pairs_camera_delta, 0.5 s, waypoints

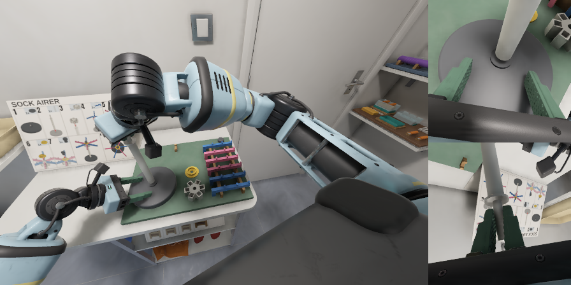R -229 -21 374, -57 28 78, -56 56 -61, 11. L -254 158 512, 60 5 80, 67 50 -54, 70. Base. Head -26 43. Camera 524, 0 -73 -68

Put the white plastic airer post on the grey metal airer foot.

R: position x=+0 y=+5 z=+5 rotation rx=+0.0 ry=-0.3 rz=+0.4 grip=-11 | L: position x=+0 y=+1 z=+1 rotation rx=-0.2 ry=-0.1 rz=+0.1 grip=-1 | base forward=+0 left=+0 turn_left=+0.0 | head pan=+0.5 tilt=+0.0
